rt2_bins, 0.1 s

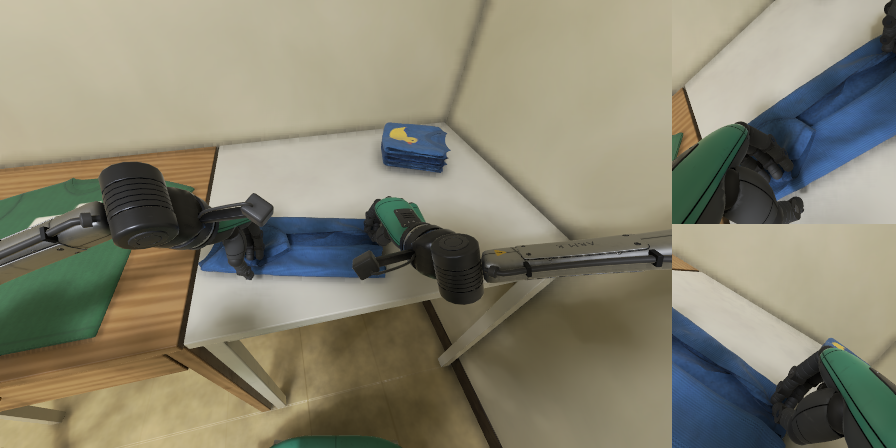R 512 -72 25, 39 20 -90, 90 14 42, 0, tips 16 45 122, 22 55 125, 4 54 124, -13 51 122, -27 52 110. L 433 145 37, -14 -10 -98, -99 3 14, 28, tips 15 -25 125, 21 -69 125, 4 -68 126, -13 -69 121, -28 -71 109. Base. Head 0 34. Camera 186 0 406, 68 0 -74, 0 -100 0

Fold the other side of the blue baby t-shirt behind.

0 128 128 128 128 128 128 255 128 128 128 128 128 128 128 128 128 128 128 128 128 128 128 128 129 133 128 128 128 183 129 126 128 128 129 128 128 130 128 128 129 128 128 129 128 128 128 128 128 128
